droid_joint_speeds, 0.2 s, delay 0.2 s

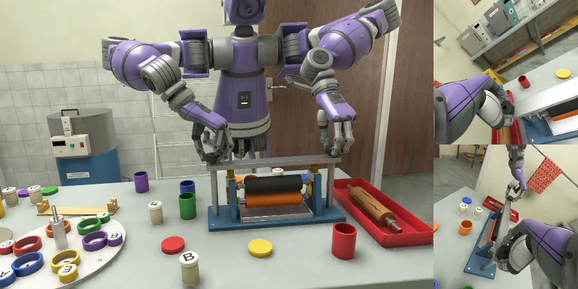R joints 117 48 -104 87 122 -52 -52, 534 -152 974, -1 -1 -100, 22 98 -1, 25, tips 15 27 124, 24 67 125, 6 66 125, -10 42 56. L joints 133 38 -125 113 55 -64 99, 533 142 974, -1 1 -100, -98 -20 0, 25, tips 14 -27 124, 23 -67 125, 5 -67 125, -10 -43 56. Torso joints 455. Base. Camera 1190 -167 1190, -96 4 -28, 6 100 -5

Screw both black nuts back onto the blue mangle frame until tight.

[0.52, -0.03, -0.66, 0.59, -1.66, 0.46, 2.77, 0.90, 0.000, 0.000, 0.000, 0.000, 0.000, 0.000, 0.000, 0.000, 0.000, 0.000, 0.000, 0.000, 0.13, 0.16, -0.20, -0.19, 0.59, 0.93, -1.65, 0.89, 0.000, 0.006, 0.005, 0.000, -0.012, 0.003, -0.002, -0.005, 0.003, 0.000, 0.000, 0.000, -0.001, 0.000, 0.000, 0.00]
